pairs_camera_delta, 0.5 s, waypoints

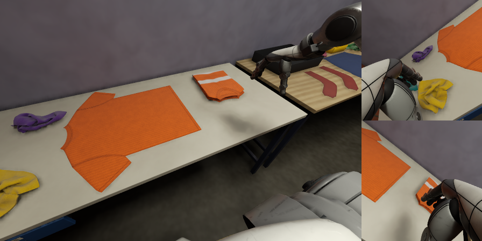R 313 -134 546, 0 71 71, -42 -64 64, 104, tips 9 -10 133, 25 112 135, 6 113 135, -11 113 131. L -564 174 241, 0 71 71, 42 64 -64, 104, tips 9 10 133, 25 -112 135, 6 -113 135, -11 -113 131. Base. Head -25 45. Camera 1452, 0 -71 -71

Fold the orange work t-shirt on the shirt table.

R: position x=+2 y=+1 z=+0 rotation rx=+0.0 ry=+0.0 rz=+0.1 thumb thumb_x=+0 thumb_y=+0 thumb_z=+0 index index_x=+0 index_y=+0 index_z=+0 middle middle_x=+0 middle_y=+0 middle_z=+0 ring ring_x=+0 ring_y=+0 ring_z=+0 | L: position x=+2 y=-1 z=-1 rotation rx=+0.1 ry=+0.0 rz=+0.0 | base forward=+30 left=-97 turn_left=-1.7 | head pan=+0.0 tilt=-0.2
